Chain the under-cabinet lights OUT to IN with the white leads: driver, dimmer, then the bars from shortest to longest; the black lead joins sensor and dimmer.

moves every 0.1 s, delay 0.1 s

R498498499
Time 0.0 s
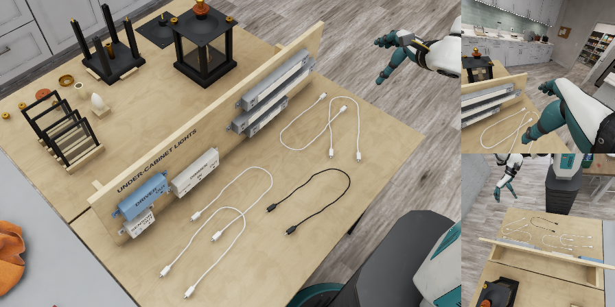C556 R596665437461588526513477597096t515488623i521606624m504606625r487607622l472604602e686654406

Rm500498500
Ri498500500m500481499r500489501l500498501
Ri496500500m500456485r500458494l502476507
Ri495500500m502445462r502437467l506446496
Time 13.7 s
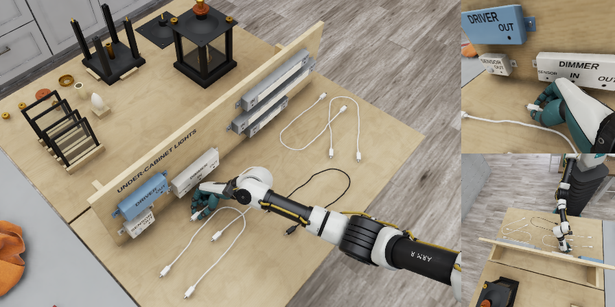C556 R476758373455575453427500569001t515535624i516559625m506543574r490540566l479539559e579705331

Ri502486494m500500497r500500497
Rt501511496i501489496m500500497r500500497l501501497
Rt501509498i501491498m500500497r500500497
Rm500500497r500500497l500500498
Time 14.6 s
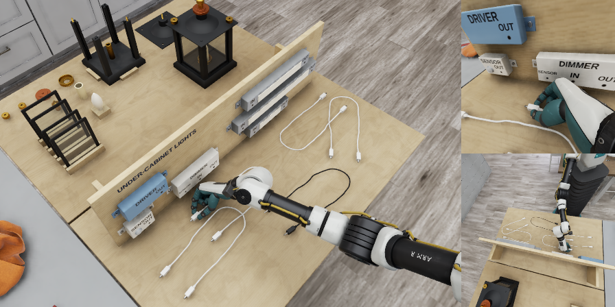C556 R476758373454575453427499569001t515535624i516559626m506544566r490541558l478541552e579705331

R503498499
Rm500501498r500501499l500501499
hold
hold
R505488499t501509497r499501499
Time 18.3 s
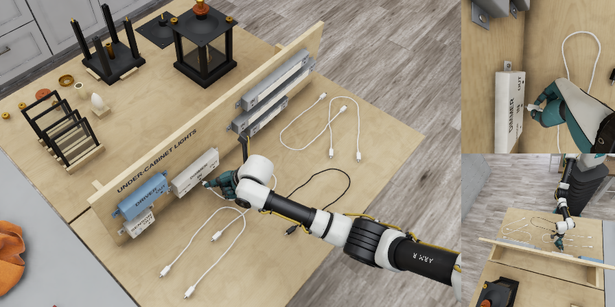C556 R485747392411546501543581540001t515535624i516558625m506545563r490543556l478542551e580707330

R495497503
R495497502
R496496501t503510497i502490496
Rt504512496i502487495
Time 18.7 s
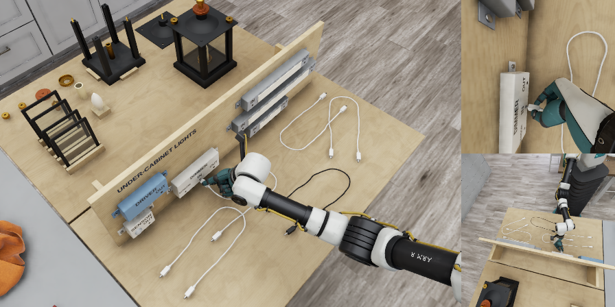C556 R483747393411546501543581540001t514536624i516559625m506545563r490543556l478542551e578705330

Rt504514495i502485494
Rt504516494i503483493
Rt504518493i503481492
Rt505520492i504479491
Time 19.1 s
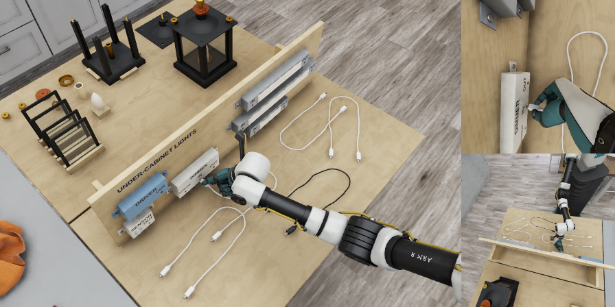C556 R483747393411547501543581540000t514536623i516558625m506545563r490543556l478542551e578705330

Rt505524490i504476489
R495497501t506527488i506473487
R492497502i504472486
R490495503i504471486
R490495503i506472486
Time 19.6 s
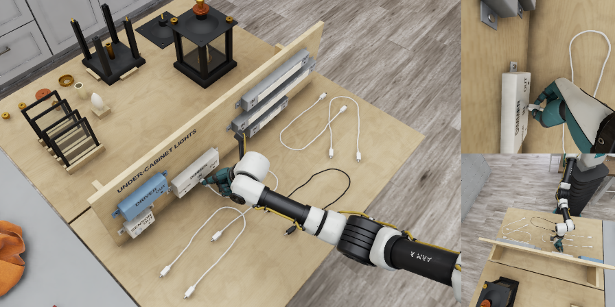C556 R483747394412547501543581540000t513537623i516559625m506545563r490543556l478542551e576704330

R491495503
R491496503
Rt506527488
hold
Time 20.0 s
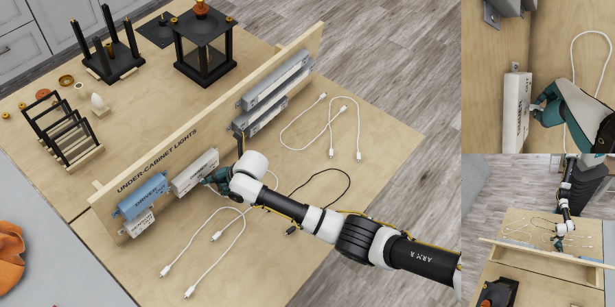C556 R482747395412547501543581540000t513538623i516559625m506545563r490543556l478542551e574703331

hold
R498498499
R502499498t505520492i504478491
R502499499t501507498i501492498
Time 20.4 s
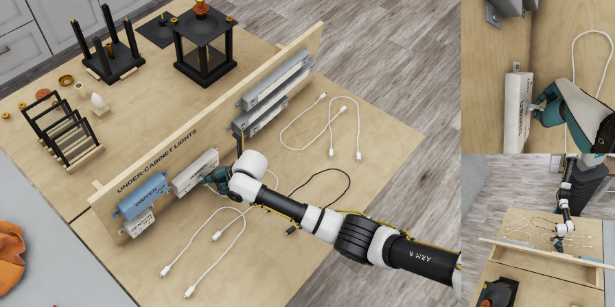C556 R482747395411546501543581540000t513537623i516559625m506545563r490543556l478542551e576704331

Rt499499500i500501500
Rt499498500i499503500
Rt499496500i499505500
Rt501493500i499507500m500498503r500498503l501498502
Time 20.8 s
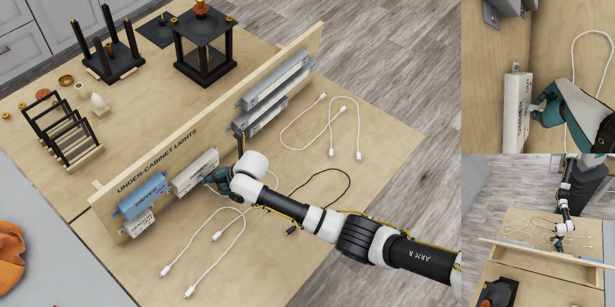C556 R482747395411546501543581540003t512534624i516561625m506545563r490543556l478542551e576704331

R501498498t502492500i499504500m500499507r500499503l500499503
Rt503495500i500502500m500500506r500498507l501498506
Rt502498501m500500504r500500504l500499504
Rm500500502r500500502
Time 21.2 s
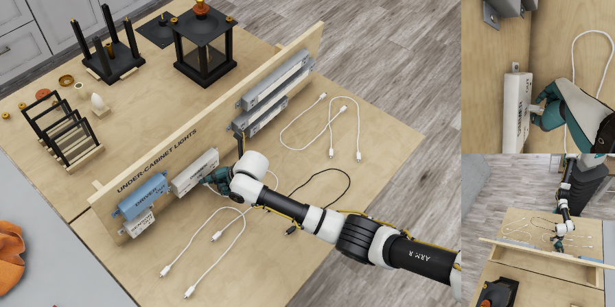C556 R482747395411546501543581540013t514527624i515566625m506544569r490541561l478540556e576704331

Rm500500502r500500502l500500502
Rm500500502
Rm500500502r500500502
R502497499m500500502r500500502l501500501
R509492498m500500502l501500501
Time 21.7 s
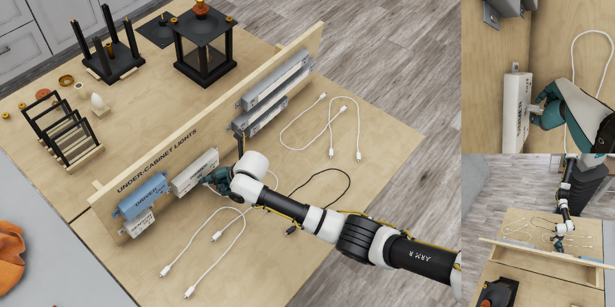C556 R482747395411546501543581540013t515527625i515566625m507543572r490541565l478539558e577704331

R517487496501499500500m500500502r500499501
R523484492504492500500r500499501l500500501
R523484488507483501500
R519487486510477502500
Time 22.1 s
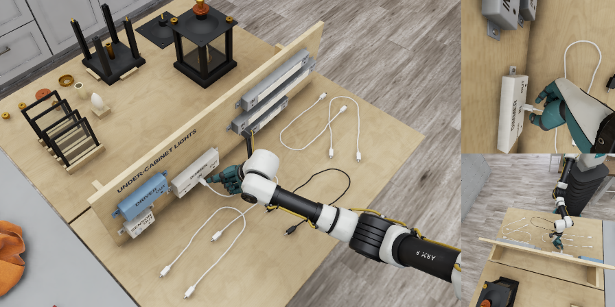C556 R491742392412546493537578550013t515527625i515566625m507543574r490540566l478539560e590708335

R514490484512474503500
R510493482514472503500
R507494481515472504500
R504496482515473504500
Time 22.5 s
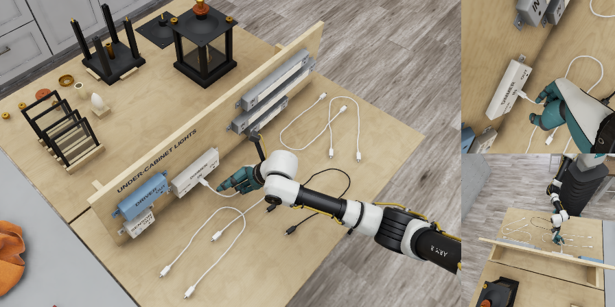C556 R495739384417546468509567574013t515527625i515566625m507543574r490540566l478539560e604708339

R503497482516473504500
R502498481517474505500
R501500481518474506500
R500501481519475506500
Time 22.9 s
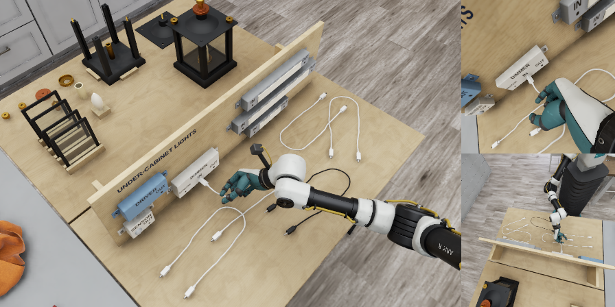C556 R497739376430551451474547585013t515527625i515566625m507543574r490540566l478539560e610707340

R500502480520476506500
R499504479520476507500
R498506479520477507500
R498508481519480507500
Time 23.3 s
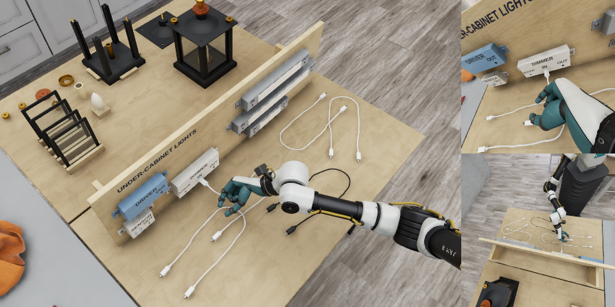C556 R497742367443560445442518579013t515527625i515566625m507543574r490540566l478539560e612708339

R498510484516484506500
R498511487511489504500
R497511490507493502500
R498509494
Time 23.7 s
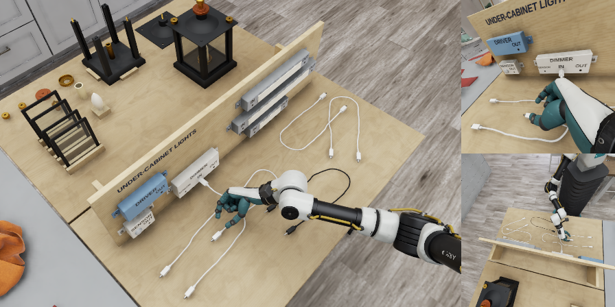C556 R496747362449567446428501570013t515527625i515566625m507543574r490540566l478539560e612711336

R499506496501499501500
R500502498
hold
R500499499
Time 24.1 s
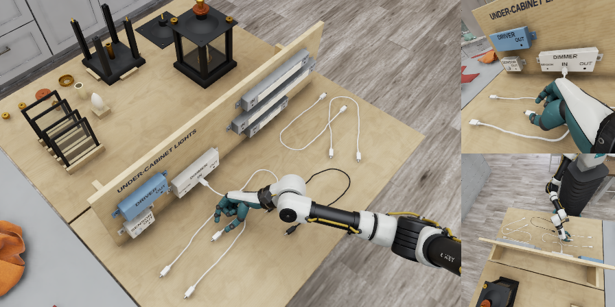C556 R496750361448567446428500569013t515527625i515566625m507543574r490540566l478539560e611712334

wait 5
R498503496502500498500
R496507494504500496500
R494510493506500494500
R494512493507500493500
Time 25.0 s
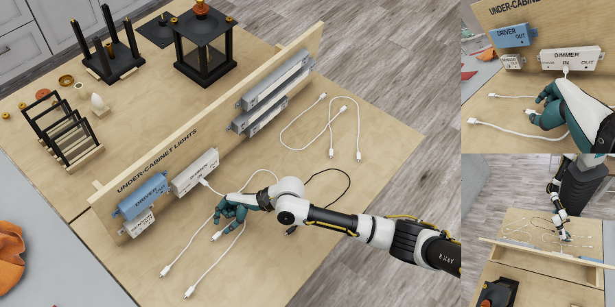C556 R495752360451570449427500569013t515527625i515566625m507543574r490540566l478539560e608714331

R495512494
R497510495
R498507496
R499504498
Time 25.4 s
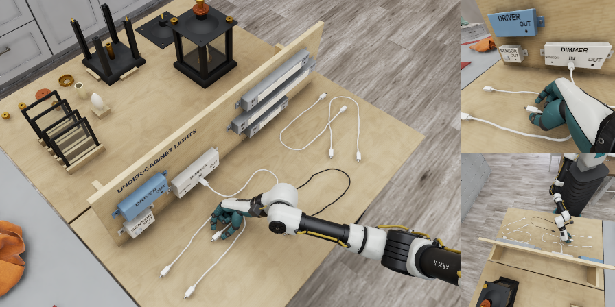C556 R493758358455575452427500569013t515527625i515566625m507543574r490540566l478539560e604716327

hold
hold
Rt500506500i500495500
hold
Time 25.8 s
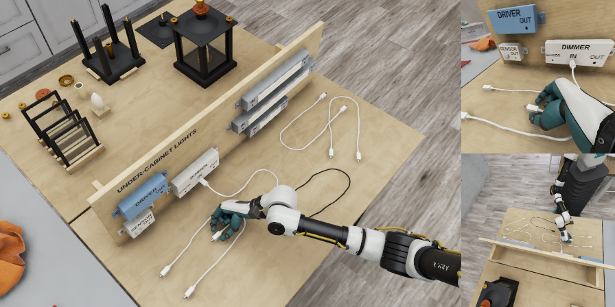C556 R492758358455575452427500569012t516528625i515566625m507543574r490540566l478539560e604716327

Rt499506500i500495500
Rt499506500i500495500
Rt499506499i501495500
Rt499506499i501495500
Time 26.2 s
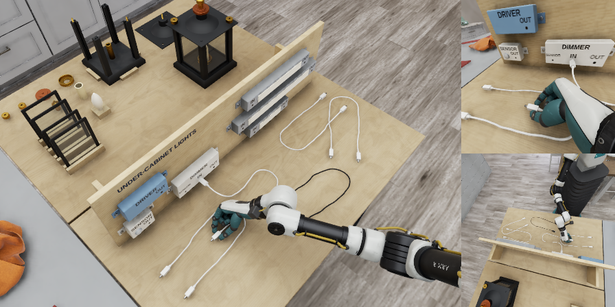C556 R493758358455575452427500569002t516534625i516560626m507543574r490540566l478539560e604716327

Rt500506498i501495498
Rt500513495i502487495m500500498r500500498l501500498
Rt501514495i502487495m500500497r500500497
Rt500511497i501490497m500500497l501500497
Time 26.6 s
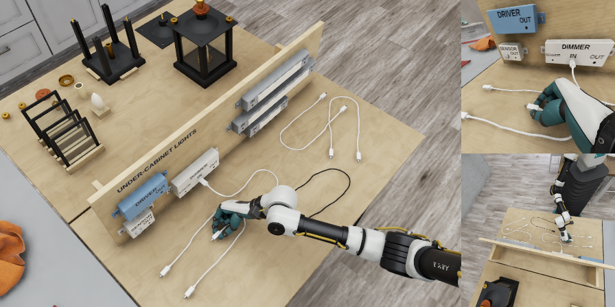C556 R493758358455575452427500569000t516536624i516558625m507543572r490540564l479539558e604716327

Rm500500497r500500497
Rm500500497r500500497l501500497
Rm500500497r500500497
hold
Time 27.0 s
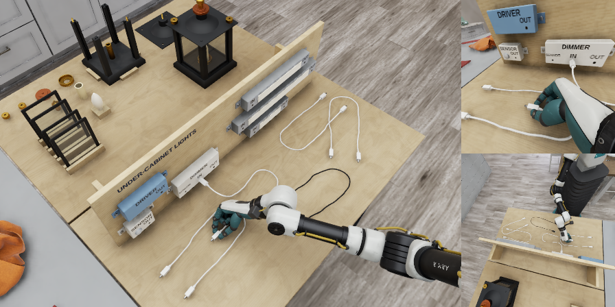C556 R492758358455575452427500569000t516536625i516559626m507543568r490540561l479539555e604716327

Ri502489496m500500497r500501497l500500498
R500499499
R499500499
Rm500500497r500501498l500501498
Rt501513496i502488496
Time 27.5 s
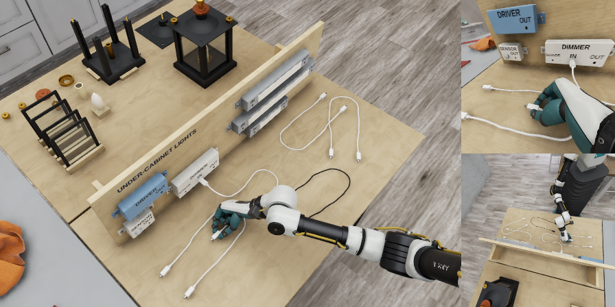C556 R492758358455575452427500569001t516535625i516558625m507543566r490541558l479539553e603716327

Rt501515495i502485495m500501498
Rt501517493i503483493m500501499r499501499l500501499
R500494499t502521492i504480492
R500483500t502522491i504478490r500501499
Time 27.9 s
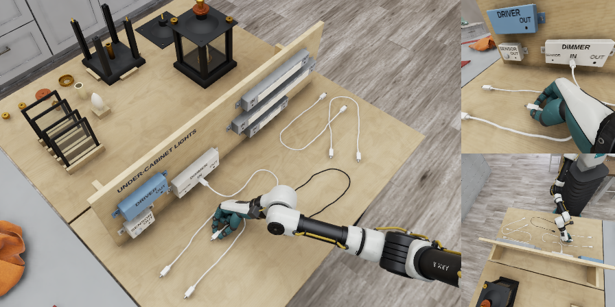C556 R492758358455575452427500569000t516536624i516558625m507544563r490542557l478541551e604716327

R499473501497504499500t502519493i502481492r500501499l500501500
R497468501490510497500t502512496i498488495m500501499
R494468500484515496500t503509497i498490496
R491470499481518495500r500501500
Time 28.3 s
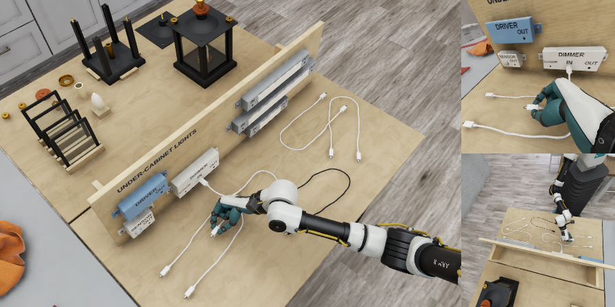C556 R491748359452572450435509575001t515536624i517559626m507545563r490543556l478542551e604714329

R490474498480521494500t503511497i501489496
R489477498479523495500t502511497i501490497
R488479498480525495500
R488481498481526495500t502513496i502488496
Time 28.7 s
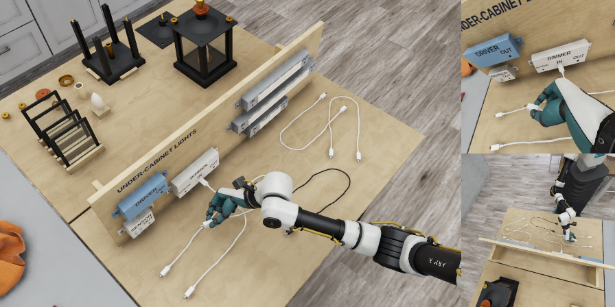C556 R486736359439559448467541585001t516536624i516559626m507545562r490543556l478542551e597714328

R487483497481527496500t502515495i502485494
R486484497482527497500t502510497i502489496
R486485498483528497500
R485485499484529498500t502511496i502489496
